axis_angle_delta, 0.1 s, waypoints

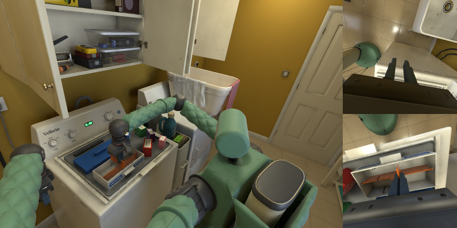R 485 322 104, 0 0 -100, -28 96 0, 3. L 415 656 148, 0 0 -100, 96 28 0, 20. Base. Camera -169 602 785, 64 -60 -48, -64 -76 10

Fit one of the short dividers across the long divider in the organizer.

right position: 0.0 0.0 -0.5; rotation: 0.57 -0.22 -0.79 0.3; gripper: 0.0
left position: 0.0 0.0 0.0; rotation: -0.90 -0.43 0.09 0.4
base: 0.0 0.0 0.0
